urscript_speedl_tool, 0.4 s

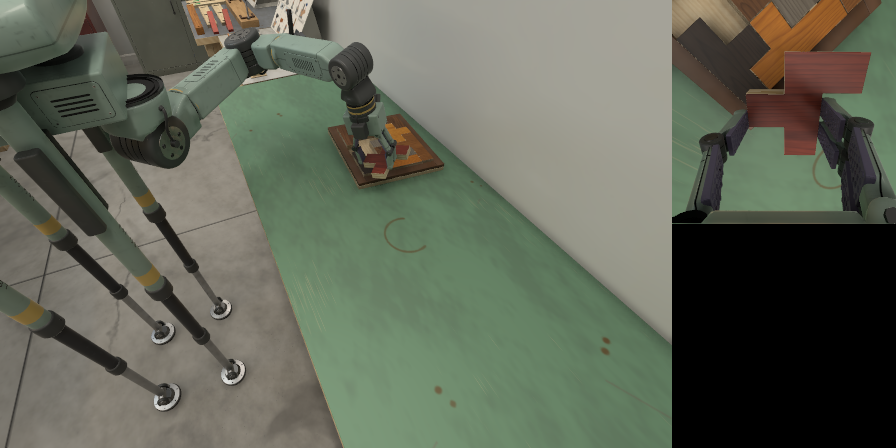R 92 503 669, 28 96 5, 88 -24 -41, 71. Base. Camera 598, -2 75 66, 100 2 0

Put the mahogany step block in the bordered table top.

speedl(in_tool([0.162, -0.110, 0.014, 0.46, -0.17, -1.00]), a=5)
rq_move(125)
set_base([0.000, 0.000, 0.000])
